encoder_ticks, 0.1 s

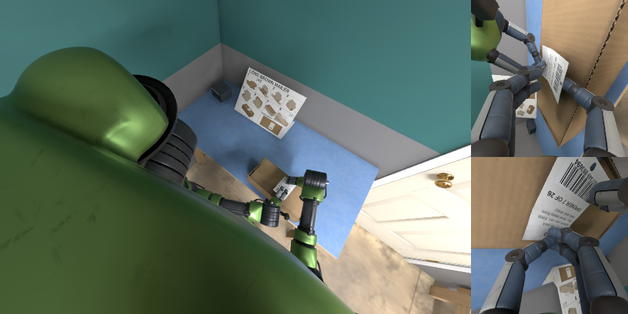R joints -23 -2 103 -15 -87 -90, 457 -29 959, 3 47 -88, -45 79 41, 0, tips 0 3 141, 12 6 145, -12 4 145. L joints -62 -17 111 -18 -84 62, 368 -21 979, 87 -1 -49, -49 0 -87, 28, tips 0 26 145, 12 -20 147, -12 -20 146. Torso joints 794. Base. Camera 77 40 1778, 34 28 -90, 64 -77 0
1790,2025,3214,1880,1059,1026,0,0,3,141,12,6,145,-12,4,145,1344,1858,3306,1846,1094,2749,28,0,26,145,12,-20,147,-12,-20,146,794,0,0,2048

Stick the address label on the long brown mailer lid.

1788,2021,3204,1875,1073,1030,0,0,15,133,12,-10,139,-12,-9,138,1340,1856,3312,1853,1083,2751,30,0,27,145,12,-20,147,-12,-20,146,793,0,0,2048
